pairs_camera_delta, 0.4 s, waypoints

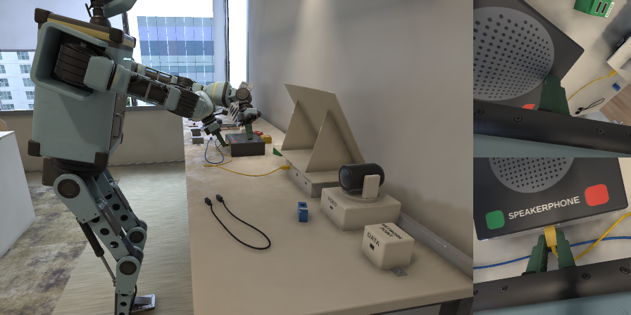R -63 -67 1409, 47 80 36, 18 31 -93, 15. L 62 -94 1361, 13 96 -26, 48 -29 -83, 0. Base. Camera 417, -1 -95 -31

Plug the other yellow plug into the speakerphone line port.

R: position x=+0 y=+1 z=-1 rotation rx=+0.2 ry=+0.3 rz=-0.6 grip=-15 | L: position x=+0 y=+9 z=+3 rotation rx=+0.3 ry=-0.2 rz=+0.6 | base forward=+0 left=+0 turn_left=+0.0
